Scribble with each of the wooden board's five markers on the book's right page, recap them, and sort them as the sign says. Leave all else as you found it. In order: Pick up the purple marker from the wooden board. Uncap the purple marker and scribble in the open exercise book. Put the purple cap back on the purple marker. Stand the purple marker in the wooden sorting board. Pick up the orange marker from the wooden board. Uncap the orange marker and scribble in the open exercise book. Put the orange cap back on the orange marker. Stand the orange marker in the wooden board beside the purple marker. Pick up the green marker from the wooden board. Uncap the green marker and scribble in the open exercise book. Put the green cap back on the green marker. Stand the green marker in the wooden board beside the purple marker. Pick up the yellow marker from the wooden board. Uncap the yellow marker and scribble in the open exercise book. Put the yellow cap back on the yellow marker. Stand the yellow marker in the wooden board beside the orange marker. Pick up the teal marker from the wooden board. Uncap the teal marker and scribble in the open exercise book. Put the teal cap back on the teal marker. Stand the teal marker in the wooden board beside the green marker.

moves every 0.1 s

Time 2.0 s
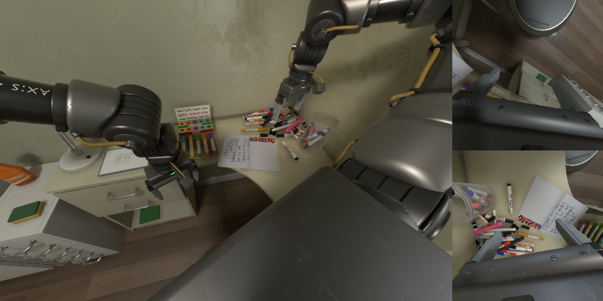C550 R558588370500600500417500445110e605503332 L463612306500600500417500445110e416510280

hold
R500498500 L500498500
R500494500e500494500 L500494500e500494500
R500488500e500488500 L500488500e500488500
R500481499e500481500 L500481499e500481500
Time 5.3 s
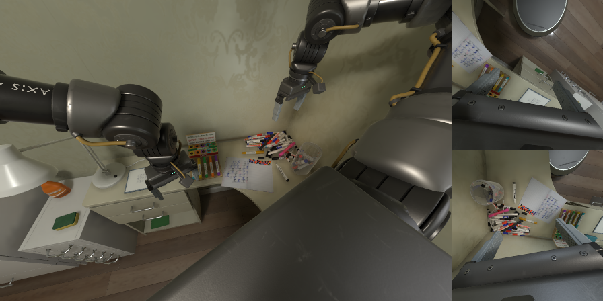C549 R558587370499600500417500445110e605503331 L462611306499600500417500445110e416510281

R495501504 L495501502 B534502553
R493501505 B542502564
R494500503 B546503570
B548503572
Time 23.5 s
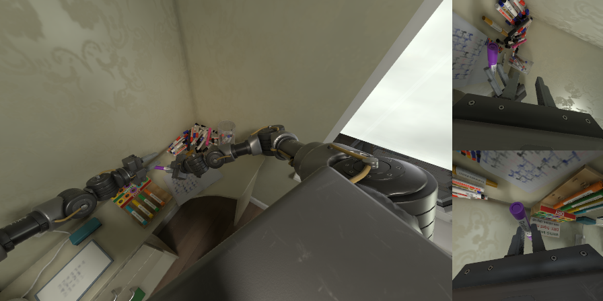C550 R429656354420555525493533406015e547601350 L424635354552529580500406534034e368584246

R516479520512483504500
R517481519512483504500
R517480519513483504500
R517481518512483505500e520478510 L500500501500501500540
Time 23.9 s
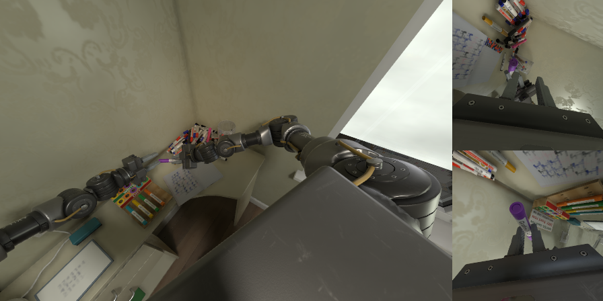C550 R436648362413547514512549413015e556594355 L424635354552529580500406534034e368584246

R516481518512483505500e517478509 L503500504498501499540
R516482517511484504500e515480507 L506500507495502498540
R512486513509488503500 L508500510493503498540
R508491509506492502500 L507500510493503499540
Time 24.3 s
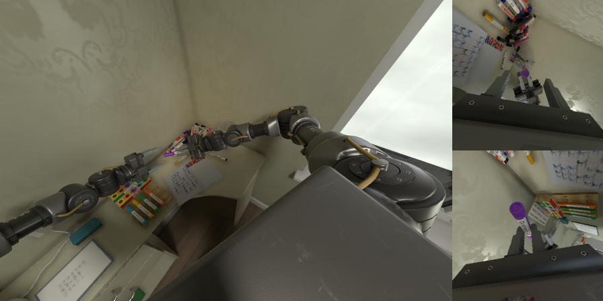C550 R442642368409541503526562425015e562587357 L425635357555532577499408539077e370582250

R504496504 L505500506496502499533
hold
hold
hold
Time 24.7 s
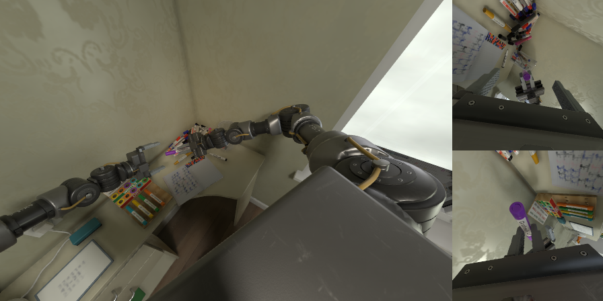C550 R443641369408540500528564428015e563586358 L427635358557535575499409542110e371581252

hold
hold
L504502503
L509504505
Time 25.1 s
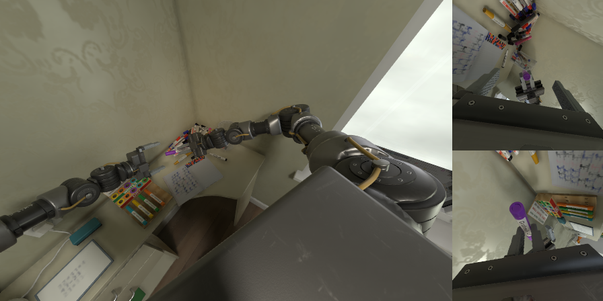C550 R443641369408540501527564428015e563586358 L427635358557535575499409542110e371582252

L516507510
L520508512
L519508512
L513506508
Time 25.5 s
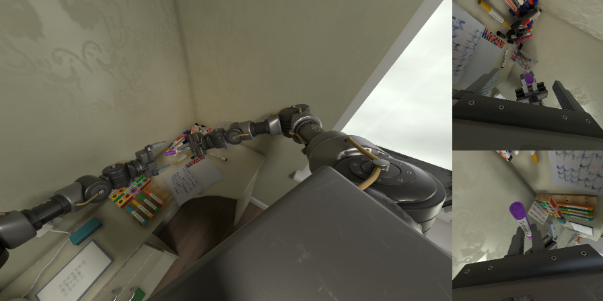C550 R443641369408540501527564428015e563586358 L434638362557535575499409542110e376585257

L506503504
hold
hold
L500499500500500500460
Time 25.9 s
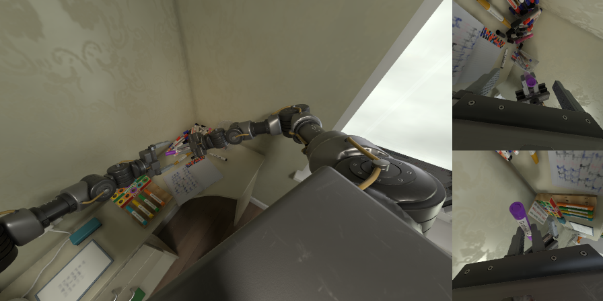C550 R443641369408540501528564428015e563586358 L435639364557535575499409542110e378586258

L500499500500500500460
L500500500500500500460
L500500499500500500460
L500500499500500500460
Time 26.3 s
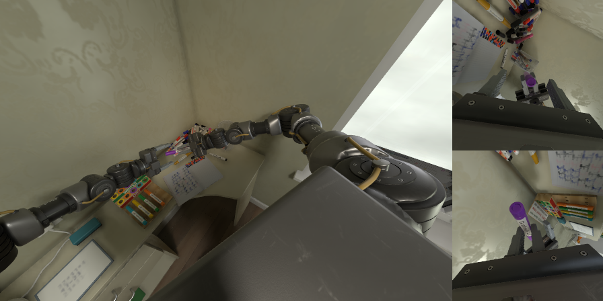C550 R443641369408540501527564428015e563586358 L435639364557535575499409542077e378586258

L500499500500500500460
L500500500500500500460
L501500500500500500460
L501500500500500500466
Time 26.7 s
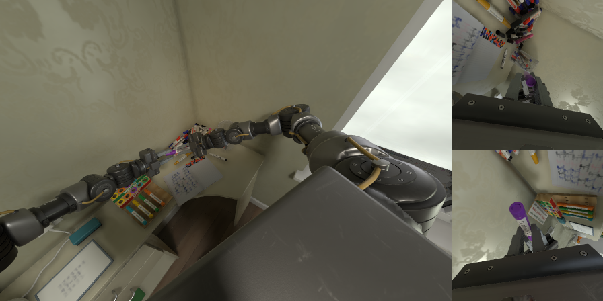C550 R443641369409541500528563428015e563586358 L435639364557534575499409542020e378585258

hold
hold
hold
R503499503
R508501506
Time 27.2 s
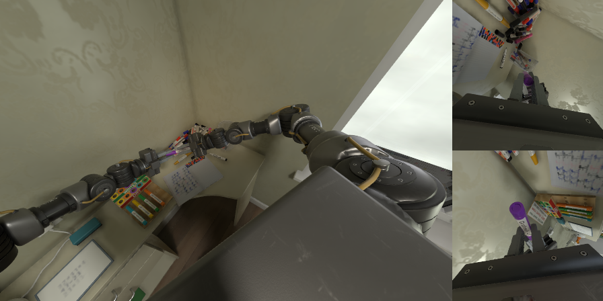C550 R443641369409541500528564428015e563586358 L435638364557534575499409542017e378585258

R516503511
R524507516500501500500 L498502498
R529509519503499499500
R528512518507497497500
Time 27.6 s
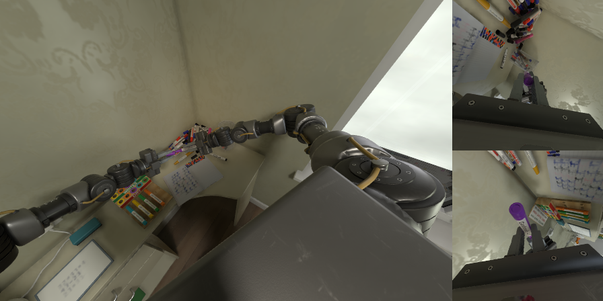C550 R450643374409541501528564429015e568585357 L435639364556535575499409542017e378586258

R519513512512494494500
R509512506515493492500
R502510502517492491500 L500502499499500501500
R501510501518492490500 L500506498498500503500
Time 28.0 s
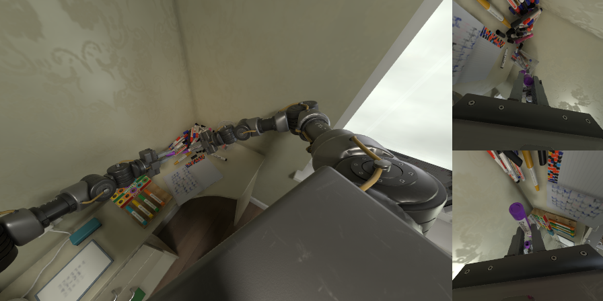C550 R456647378413549501540573444015e569582358 L435639363556535575500410543017e378585258

R502510502518492490500 L501511497497501505500
R503510502518493491500e490488506 L501516496495500508500e502492507
R503510502518492491500e490489505 L501520495494500510500e503490509
R502509502518492491500e491491504 L501522494493500511500
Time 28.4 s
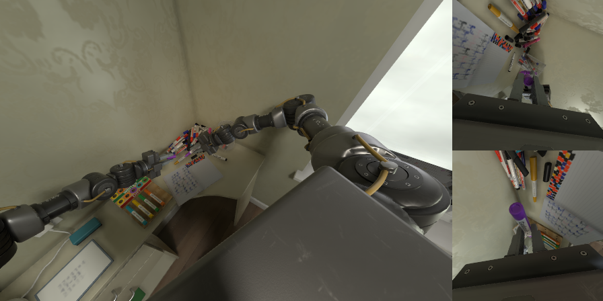C550 R457651378419559505554578468015e565578360 L435645362553544572508412548017e378583260

R501509502518492491500e491493503 L502523494493500511500
R502510502518492491500e490493503 L501523493493500511500
R502509503518492491500 L501523493493500511500
R502509503518492491500 L501522494493500511500
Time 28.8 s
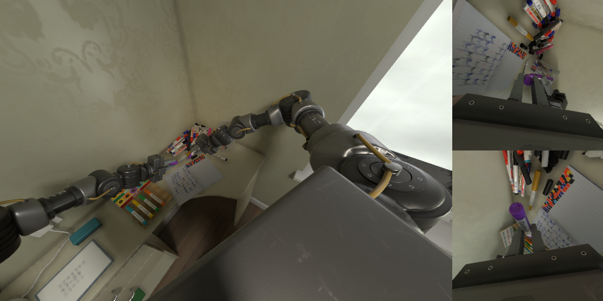C550 R457655379426566512566575493015e561576361 L436654360546558568520419555017e381581264

R502509503518492491500 L502522494493500511500
R502509503518493491500 L501522494493500511500
R502508503517493491500 L501522493493500510500
R502508503517492491500 L501522493493500510500
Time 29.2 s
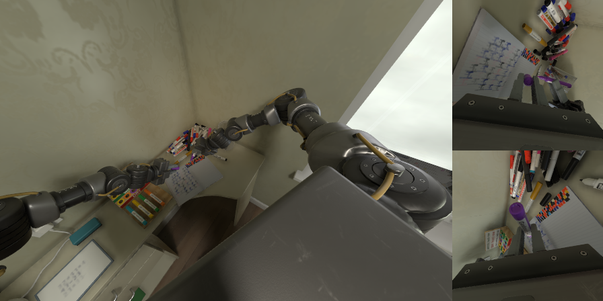C550 R458659381432571521574565517015e558574362 L436662357537570562531428562017e385580268

R502508503518492491500 L501522493492500511500
R502508503518492491500 L501522494493500511500
R502508503518492491500e487498501 L501522494493500511500
R502508504518492491500e486497501 L500522493493499511500
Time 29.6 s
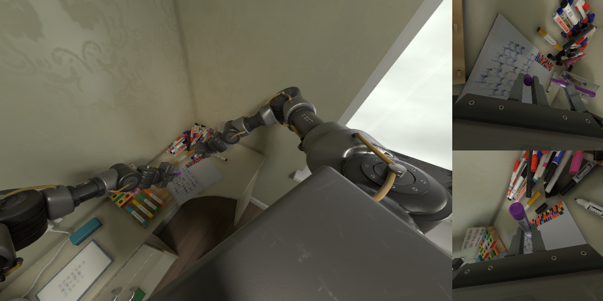C550 R459662382438572531578549539015e553574362 L437671355526580555541440568017e391580273

R501508503518492491500 L501523494493499510500
R502507503518493491500 L500524494494500509500
R502507503518493491500 L501523496
R502507503518492491500e492508498 L500518498499500503500e513508504
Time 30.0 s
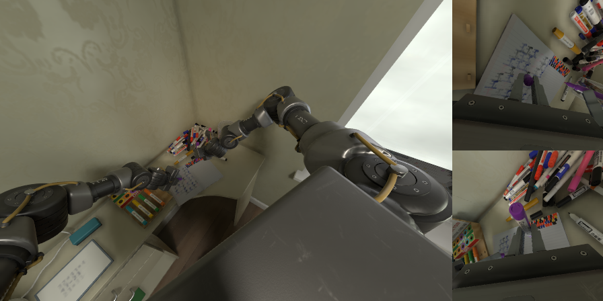C550 R459665383443571542577528557015e548574362 L437680353517586548547450573017e399583276

R501507503517492491500e495512497 L499513499e508507502
R501509503517492491500e494513496 L500509500
R501516502514494493500e494519494 L500506500
R501522502511496495500e495523492 L500503500
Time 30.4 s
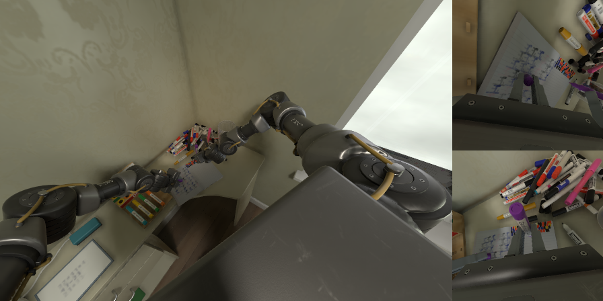C550 R460669385447567552573505568015e546579361 L437684353516586549547450573017e401585277

R501521501e497520493
R501514501502499499500e498511496
hold
hold
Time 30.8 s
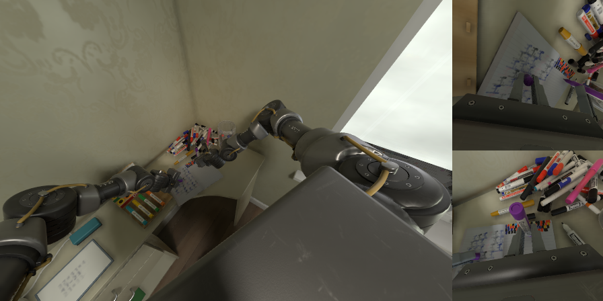C549 R460674385447565555572500570015e545584359 L437684353515586549547450573017e401585277

R500503500
hold
hold
R494503493
R488503486 L500504500
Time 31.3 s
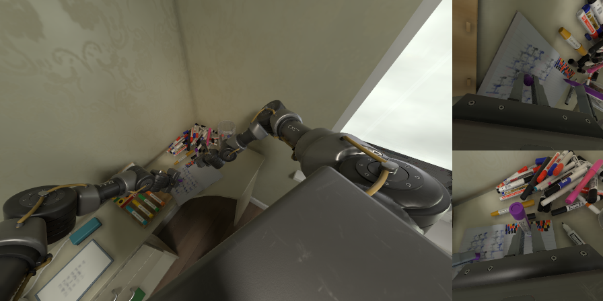C550 R459674384447565555572499570015e544584359 L437684353515586549547450573017e401585277

R483503479
R484503480
R495503492
R508503504
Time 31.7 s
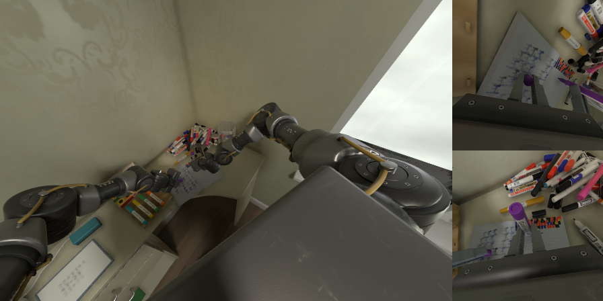C549 R455674379447565555572500570015e541586358 L437684353516586549547450572017e401585277

R518503513
R521503515
R510503506
R496503493
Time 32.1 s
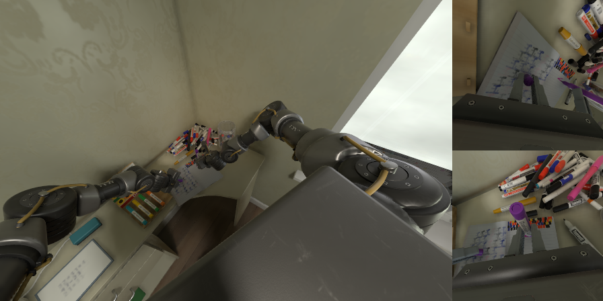C549 R460674382447565555572500570015e545585359 L437684353515586549547450573017e401585277

R487503483
R485503481
R495503492
R508503505
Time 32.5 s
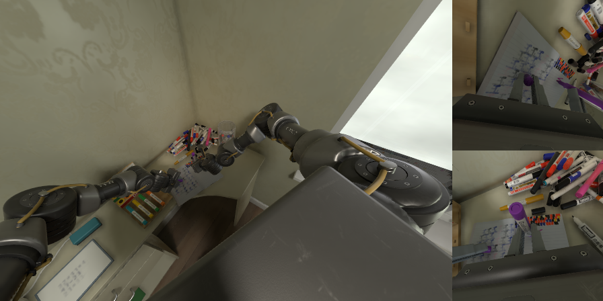C549 R457674377447565555572500570015e542586358 L437684353516586549547450572017e401585277

R518503513
R521503516e514493504
R515503512e508494503
hold
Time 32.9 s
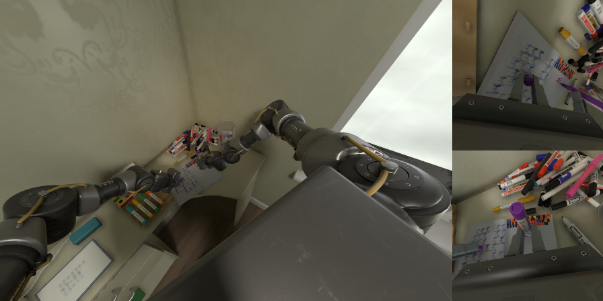C549 R462674381446565554571501570015e547584360 L437684353515586549547450572017e401585277

hold
hold
R502493502 L499495500
R501484502498501500500 L499484501499500499500
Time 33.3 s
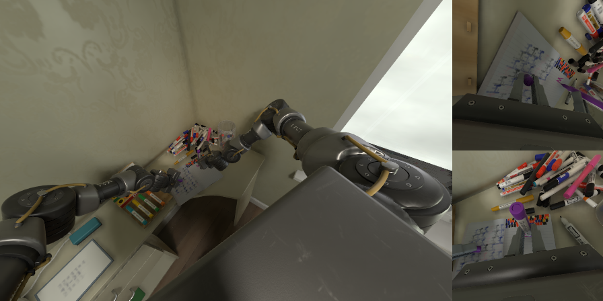C550 R463672381447565554572500570015e548583359 L437683353516586549547450573017e401585277

R499478501493503504500 L499469505503500494500
R498481498487506507500 L500460506507500488500
R497486497483508509500 L499458509511500483500
R496490497481508509500 L499460510512500482500
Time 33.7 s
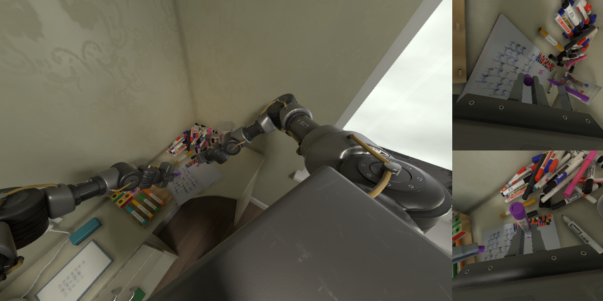C550 R462666381445569547576519562015e552579361 L437668356528578556538437568017e391579273

R497493498481508509500 L498463511512500482500e474499480
R498493498482508509500 L499463511512500482500
R498492497482508509500 L499463511512501482500
R498492497482508509500 L498463510512501482500
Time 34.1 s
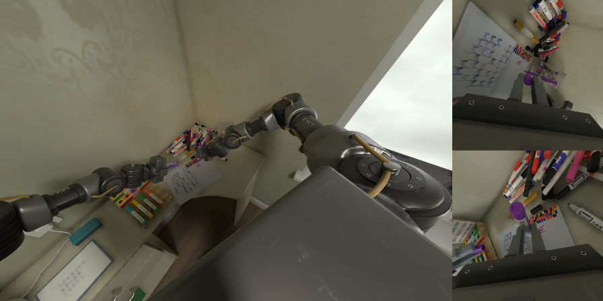C550 R461663380441572535578542546015e557578361 L436654360545559567521420556017e382580265

R497491497482508509500 L498462510512500482500
R496491497482508509500 L497464509512500482500
R497491498482508509500 L498470508510500485500
R497491498482508509500e507498500 L498478506507500489500
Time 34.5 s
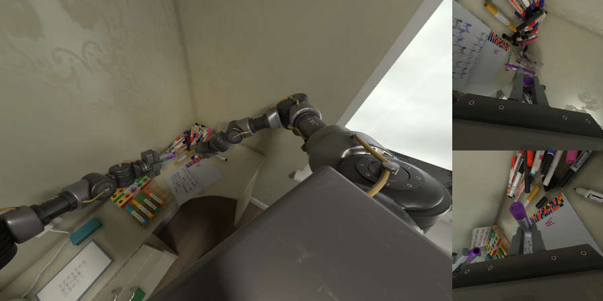C550 R460660379435572525576560526015e561578361 L435641363556538574503410544017e378584259

R497492498482508509500 L500487503504500494500
R497491498482508509500
R497491498482508509500
R497490497482508509500
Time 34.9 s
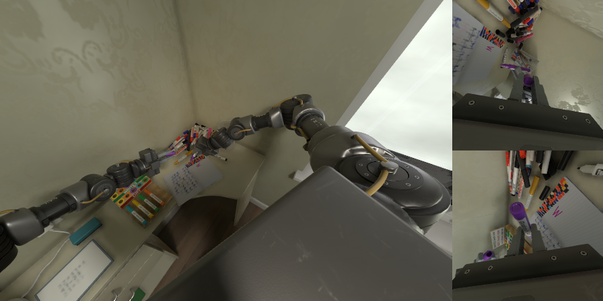C550 R459656378429568515569572501015e563578360 L435639364557534575500409542017e378585258

R496490498482508510500
R497490498482508509500
R497491498482508509500
R496490498482508509500
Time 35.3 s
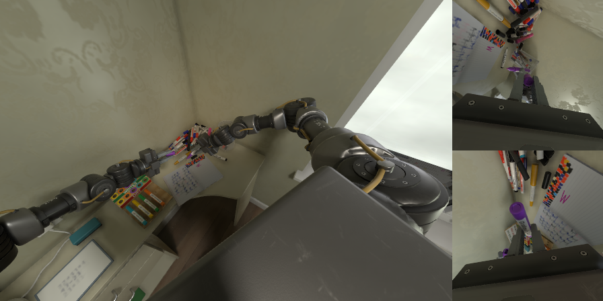C550 R457652377422562507559577476015e566581359 L435639364557535575500409542017e378585258

R496490498483508509500
R496489499483508510500
R497490498482508510500
R497490499482508509500
